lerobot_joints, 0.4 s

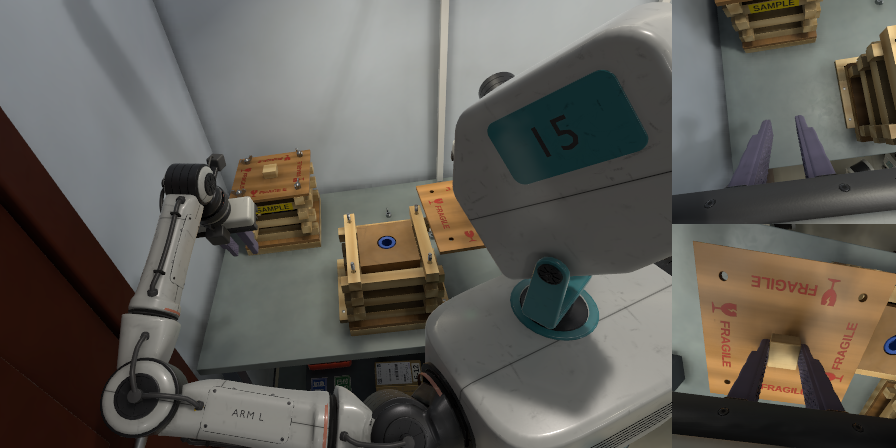R joints 140 33 -105 107 -58 92 87, 395 -138 271, 18 -7 -98, 31 95 -1, 37. L joints 127 63 -100 92 104 -90 10, 518 347 269, 36 -14 -92, -35 -94 0, 31. Torso joints 272. Base. Camera -154 321 846, 73 -19 -66, -37 -92 -14
{"right_j1.pos": 140.0, "right_j2.pos": 33.1, "right_j3.pos": -105.0, "right_j4.pos": 107.2, "right_j5.pos": -58.2, "right_j6.pos": 92.2, "right_j7.pos": 86.8, "right_grip.pos": 29, "left_j1.pos": 126.8, "left_j2.pos": 62.9, "left_j3.pos": -99.8, "left_j4.pos": 91.7, "left_j5.pos": 104.0, "left_j6.pos": -89.9, "left_j7.pos": 10.1, "left_grip.pos": 24, "t1.pos": 271.9, "forward.pos": 0.0, "left.pos": 0.0, "turn_left.pos": 0.0}

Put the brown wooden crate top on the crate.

{"right_j1.pos": 136.2, "right_j2.pos": 16.3, "right_j3.pos": -104.1, "right_j4.pos": 93.3, "right_j5.pos": -57.6, "right_j6.pos": 89.8, "right_j7.pos": 90.7, "right_grip.pos": 0, "left_j1.pos": 126.7, "left_j2.pos": 62.9, "left_j3.pos": -99.8, "left_j4.pos": 91.8, "left_j5.pos": 104.0, "left_j6.pos": -89.9, "left_j7.pos": 10.0, "left_grip.pos": 24, "t1.pos": 272.2, "forward.pos": 0.0, "left.pos": 0.0, "turn_left.pos": 0.0}
